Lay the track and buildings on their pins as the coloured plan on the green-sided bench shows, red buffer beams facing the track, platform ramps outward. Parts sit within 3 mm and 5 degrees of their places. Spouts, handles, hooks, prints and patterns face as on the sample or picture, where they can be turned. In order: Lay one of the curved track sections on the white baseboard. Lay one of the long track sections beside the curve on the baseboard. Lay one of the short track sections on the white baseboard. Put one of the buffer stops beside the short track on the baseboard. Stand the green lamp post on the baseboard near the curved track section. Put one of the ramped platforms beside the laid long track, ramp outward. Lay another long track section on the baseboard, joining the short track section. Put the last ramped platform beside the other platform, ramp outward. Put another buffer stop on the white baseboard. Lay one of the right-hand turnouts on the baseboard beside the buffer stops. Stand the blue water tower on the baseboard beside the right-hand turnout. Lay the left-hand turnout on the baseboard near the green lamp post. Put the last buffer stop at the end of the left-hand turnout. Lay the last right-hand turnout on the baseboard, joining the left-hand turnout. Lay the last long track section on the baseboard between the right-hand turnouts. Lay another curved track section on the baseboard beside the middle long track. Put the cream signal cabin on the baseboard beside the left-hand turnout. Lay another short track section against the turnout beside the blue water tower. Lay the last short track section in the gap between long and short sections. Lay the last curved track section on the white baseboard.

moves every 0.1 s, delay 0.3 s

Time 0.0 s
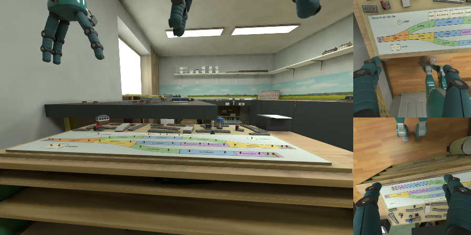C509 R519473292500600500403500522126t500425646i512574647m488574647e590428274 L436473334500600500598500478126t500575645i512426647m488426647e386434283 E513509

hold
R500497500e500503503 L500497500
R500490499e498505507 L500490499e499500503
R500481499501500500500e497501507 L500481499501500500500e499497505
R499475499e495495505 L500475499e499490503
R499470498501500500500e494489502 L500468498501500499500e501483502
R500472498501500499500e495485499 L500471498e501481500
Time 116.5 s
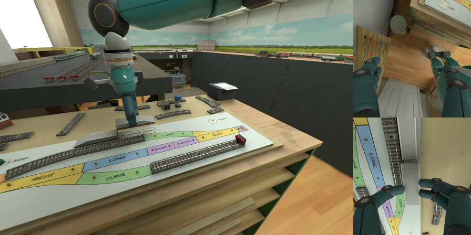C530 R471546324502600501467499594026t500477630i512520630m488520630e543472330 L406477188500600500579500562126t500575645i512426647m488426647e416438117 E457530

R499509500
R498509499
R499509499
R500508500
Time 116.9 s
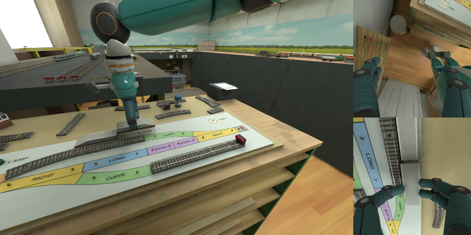C530 R471549324502600501467500594026t500477630i512520630m488520630e543473330 L406477188500600500579500562126t500575645i512426647m488426647e416438117 E457530

R500507500
R499506500
hold
hold
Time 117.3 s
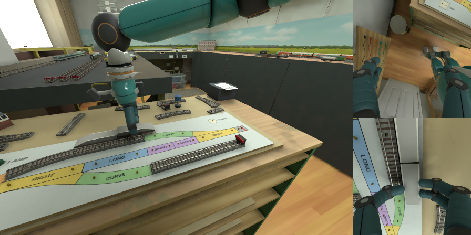C530 R471552324502600501467500594026t500477629i512520630m488520630e542475329 L406477188500600500579500562126t500575645i512426647m488426647e416438117 E457530

hold
hold
R500502500
R500499500
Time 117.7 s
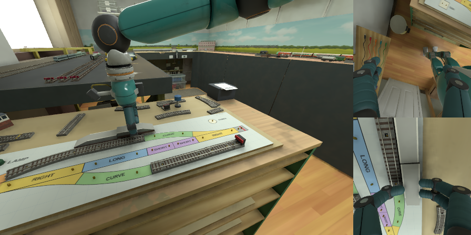C530 R470553324502600501467500594026t500477629i512520630m488520630e542476329 L406477188500600500579500562126t500575645i512426647m488426647e416438118 E457530

R500496500
R500494500
hold
hold
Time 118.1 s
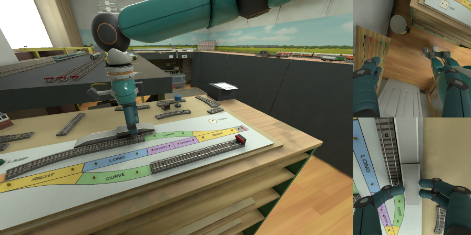C530 R470552324502600501467500594026t500477629i512520630m488520630e542476329 L406477188500600499579500562126t500575645i512426647m488426647e416438118 E457530

R501502500
R501504500
R500505500
R500505500
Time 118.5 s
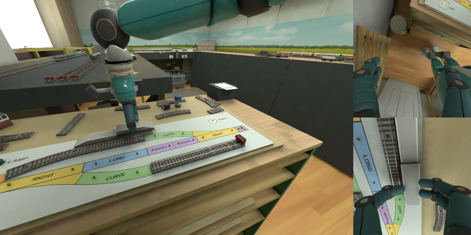C530 R471551324502600501467500594026t500478629i512520630m488520630e542475329 L406477188500600500579500562126t500575645i512426647m488426647e416438117 E457530

R500504500
R500506500
hold
hold
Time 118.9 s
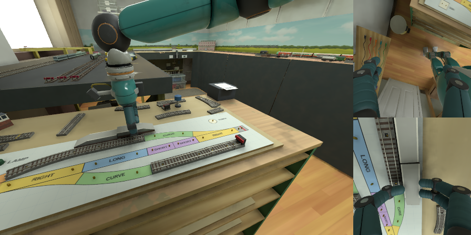C530 R471553324502600501467499594026t500478629i512520630m488520630e542476329 L406477188500600500579500562126t500575645i512426647m488426647e416438117 E457530

R500500500
R500493500
R500486500
R501483502
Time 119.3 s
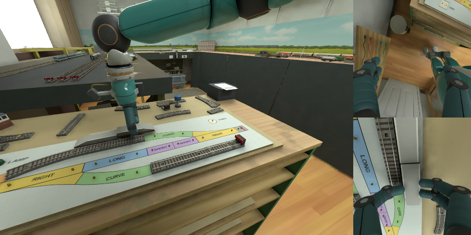C530 R470553324501600501467500594026t500478629i512520630m488520630e542476329 L406477188500600500579500562126t500575645i512426647m488426647e416438118 E457530

R504489507500500501500
R507496514e508493502
R510500521501500501500
R511500525
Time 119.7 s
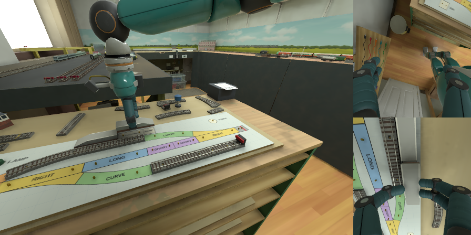C530 R471547324501600501467499594026t500478629i512520630m488520631e543474330 L406477188500600500579500562126t500575645i512426647m488426647e416438117 E457530

R510500521501500501500i500492497m500491496
R507500513
R504501506
R501500502
